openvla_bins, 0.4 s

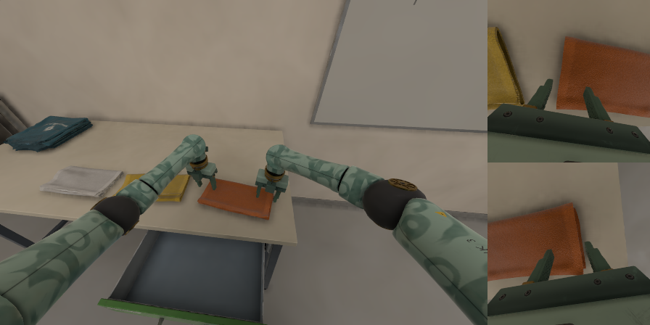R 93 138 657, -10 75 65, 96 24 -13, 60. L -159 98 701, 7 75 66, 95 16 -28, 60. Base. Head 7 40. Camera 1401, 0 -77 -64

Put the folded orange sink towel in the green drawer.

128 129 129 128 128 128 139 130 128 133 118 122 117 138 128 128 128 128 128
